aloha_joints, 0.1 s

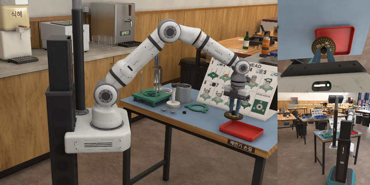R joints 5 38 82 0 60 -47, 670 -55 97, -1 0 -100, 67 -74 -1, 19. Torso joints 392. Base. Camera 49 -1415 656, 11 94 -32, 99 -11 3
[0.090, 0.661, 1.436, 0.001, 1.054, -0.825, 0.18, 0.392, 0.000, 0.000, 0.000]

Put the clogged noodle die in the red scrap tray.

[0.133, 0.740, 1.323, -0.001, 1.082, -0.866, 0.00, 0.392, 0.000, 0.000, 0.000]
